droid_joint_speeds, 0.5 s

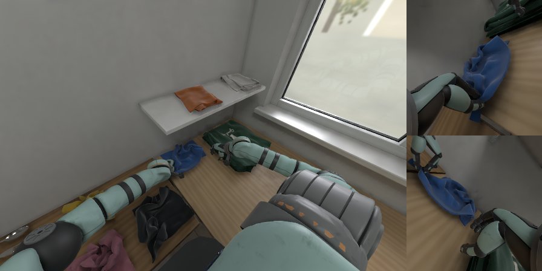R joints -14 56 0 115 53 -54 37, 384 -424 922, 14 0 -99, 99 0 14, 37, tips 12 15 105, 18 64 106, 4 64 106. L joints 71 -4 -85 53 50 -51 75, 470 -201 886, 1 -8 -100, -84 54 -5, 1, tips 13 -31 105, 18 -44 106, 3 -44 104. Torso joints 352. Base. Head -40 40. Camera 75 -58 1490, 56 -49 -67, -64 -77 2

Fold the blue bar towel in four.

[0.00, 0.00, 0.00, 0.00, 0.00, 0.00, 0.00, 0.55, 0.000, 0.000, 0.000, 0.000, 0.000, 0.000, 0.000, 0.000, 0.000, 0.16, 0.26, -0.05, 0.67, 0.10, -0.72, 0.78, 1.00, 0.000, 0.000, 0.000, 0.000, 0.000, 0.000, 0.000, 0.000, 0.000, 0.001, 0.000, 0.000, 0.000, 0.00, 0.00]
